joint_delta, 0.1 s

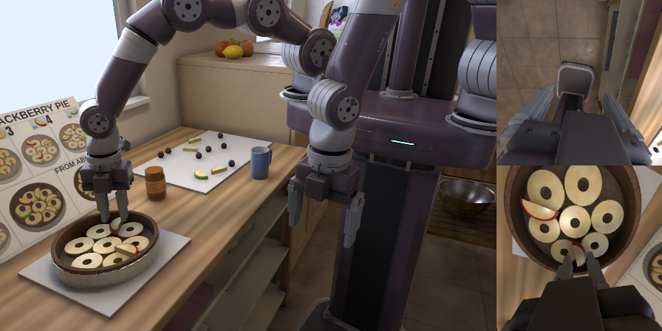R joints 30 58 16 71 -1 35 -69, 478 -433 72, -1 -1 -100, 64 -77 0, 30. L joints -33 20 38 99 0 22 33, 350 2 143, 0 0 -100, 0 -100 0, 94. Torso joints 779. Base. Camera 849 201 502, -74 -53 -42, -59 81 0

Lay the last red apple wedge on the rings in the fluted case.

R511446516552500487529500 B500500500
